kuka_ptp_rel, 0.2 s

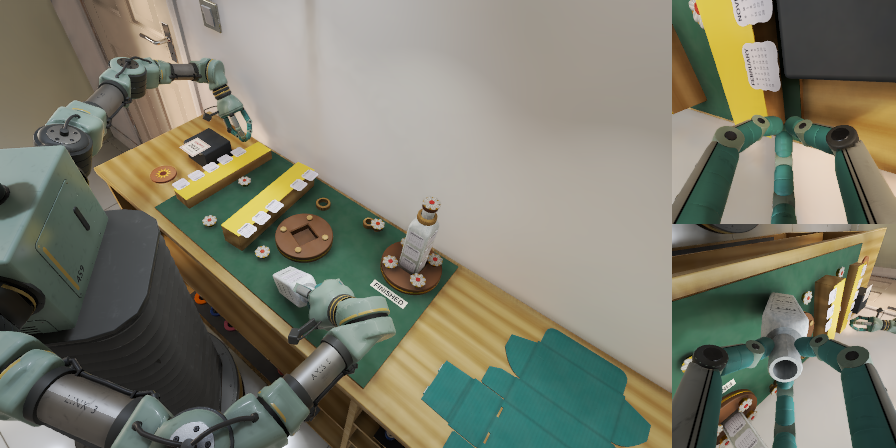R joints 89 34 -89 71 -75 96 92, 536 -97 194, -28 66 -70, 8 74 67, 23, tips 0 -19 145, 17 10 146, -17 11 146. L joints 65 85 -85 53 -71 86 85, 384 658 68, 34 -41 -85, -81 33 -48, 4, tips 0 10 147, 9 -5 147, -9 -5 147. Torso joints 325. Base. Camera 492 -510 898, 14 65 -75, 99 -16 4

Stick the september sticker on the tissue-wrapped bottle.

R: GRIP(8.0)
L: PTP_REL {A1 3.67, A2 -1.40, A3 -6.88, A4 -1.17, A5 3.44, A6 -1.87, A7 -1.27}
L: GRIP(4.6)
